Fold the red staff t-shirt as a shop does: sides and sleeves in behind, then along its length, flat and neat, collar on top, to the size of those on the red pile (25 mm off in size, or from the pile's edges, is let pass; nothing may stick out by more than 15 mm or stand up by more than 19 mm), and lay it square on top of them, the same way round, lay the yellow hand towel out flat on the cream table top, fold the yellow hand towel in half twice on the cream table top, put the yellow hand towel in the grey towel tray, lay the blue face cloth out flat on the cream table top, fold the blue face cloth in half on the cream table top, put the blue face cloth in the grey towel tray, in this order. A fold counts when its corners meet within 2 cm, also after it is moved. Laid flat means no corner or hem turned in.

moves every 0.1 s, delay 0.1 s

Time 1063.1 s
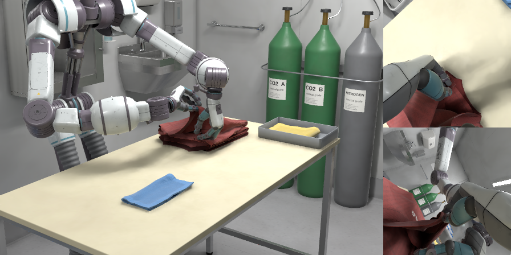C517 R506646810573549549498431572000t522547654i531564655m506563655e361642743 L512672795446575539439433543006t522455653i530429655m506429654e514620900

R496498504 L496500503
R496498503 L496500503
R496499503 L495501504m500500501
R497498503 L496500504
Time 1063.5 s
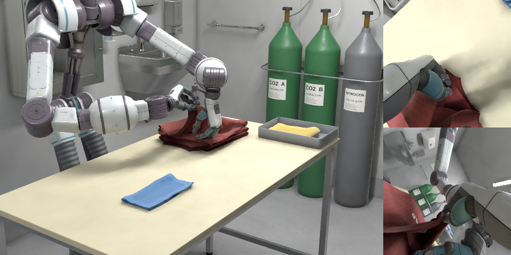C517 R504645811573549549498431572000t522547654i531564655m506563655e360641742 L510672796446574539439433543006t522455653i530429655m506428654e514621901

R498498503 L496500504
R498498503 L496500503
L496501503m500501500
L496501502
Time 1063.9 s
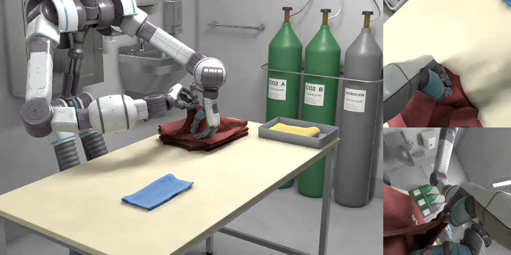C517 R503644812572549549498431572000t522547654i531564655m506563655e359641742 L508672798446575539439433543006t522455653i530429655m506428655e513622903

L497501502
L498500502
L499500501
Lm500499500
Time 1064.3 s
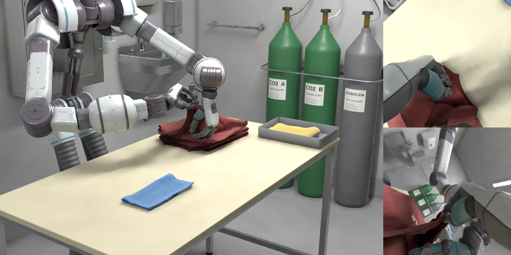C517 R503644812572549549498431572000t522547654i531564655m506563655e359641742 L507672799446574539439433543005t522455653i530429655m506429655e513622904

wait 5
L499501500
R499500501 L499503500
R498500501 L498503501m501499500
R498500501 L498502502
